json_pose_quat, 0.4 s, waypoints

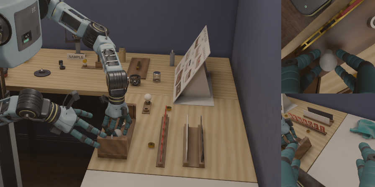R 451 -323 227, 67 47 -57, 57 -82 0, 112, tips 19 -66 131, 19 66 131, -19 66 131, -19 -66 131. L 466 -67 65, 0 0 -100, 56 83 -1, 26, tips 18 21 131, 19 -21 131, -19 -21 131, -19 21 131. Base. Camera 795 -1378 895, -16 88 -44, 98 19 1
{"right": {"position": [0.451, -0.323, 0.227], "rotation": [0.139, -0.846, -0.265, -0.441], "gripper": 0.112, "thumb": [0.019, -0.066, 0.131], "index": [0.019, 0.066, 0.131], "middle": [-0.019, 0.066, 0.131], "ring": [-0.019, -0.066, 0.131]}, "left": {"position": [0.466, -0.067, 0.065], "rotation": [0.001, -0.296, -0.955, 0.003], "gripper": 0.026, "thumb": [0.018, 0.021, 0.131], "index": [0.019, -0.021, 0.131], "middle": [-0.019, -0.021, 0.131], "ring": [-0.019, 0.021, 0.131]}, "base": [0.000, 0.000, 0.000]}

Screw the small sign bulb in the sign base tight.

{"left": {"rotation": [-0.001, 0.247, -0.969, 0.001], "thumb": [0.018, 0.022, 0.132]}}
